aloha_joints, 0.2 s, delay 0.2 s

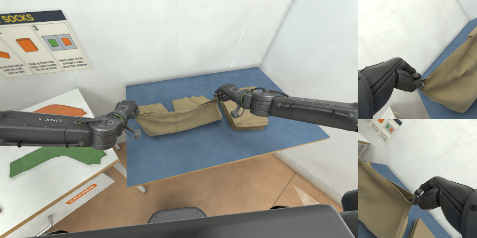R joints 89 70 -110 118 12 -25 77, 551 -221 229, 41 17 -90, 82 37 45, 0, tips 13 41 103, 18 50 106, 3 41 106, -11 39 102, -23 40 92. L joints 98 51 -124 134 4 -66 105, 498 130 230, 44 -8 -90, -88 17 -44, 0, tips 13 -33 105, 18 -45 106, 4 -42 105, -11 -38 102, -23 -40 92. Torso joints 775. Base. Head -5 52. Camera 128 -7 658, 60 -6 -79, -9 -100 0
[1.718, 0.888, -2.171, 2.332, 0.065, -1.147, 1.833, 0.00, 0.013, -0.033, 0.105, 0.018, -0.045, 0.106, 0.004, -0.042, 0.105, -0.011, -0.038, 0.102, -0.023, -0.040, 0.092, 1.555, 1.215, -1.928, 2.052, 0.209, -0.444, 1.341, 0.00, 0.013, 0.041, 0.103, 0.018, 0.050, 0.106, 0.003, 0.041, 0.106, -0.011, 0.039, 0.102, -0.023, 0.040, 0.092, 0.775, 0.000, 0.000, 0.000, -0.092, 0.916]

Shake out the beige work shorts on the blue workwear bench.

[1.542, 0.871, -2.179, 2.385, -0.003, -1.234, 1.830, 0.00, 0.020, -0.077, 0.073, 0.014, -0.016, 0.090, 0.004, -0.030, 0.097, -0.010, -0.039, 0.102, -0.023, -0.040, 0.092, 1.460, 1.278, -1.982, 2.120, 0.163, -0.442, 1.304, 0.00, 0.019, 0.077, 0.074, 0.017, 0.026, 0.093, 0.005, 0.027, 0.097, -0.011, 0.039, 0.102, -0.023, 0.040, 0.092, 0.775, 0.000, 0.000, 0.000, -0.092, 0.916]
